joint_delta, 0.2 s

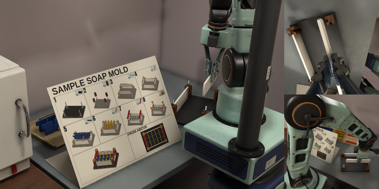R joints 39 15 -4 125 3 39 23, 312 -254 164, 2 1 -100, -93 -37 -2, 5. Torso joints 426. Base. Camera -543 996 796, 62 -65 -43, -71 -70 3

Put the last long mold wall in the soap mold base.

R510500495526498477480495 B500500500
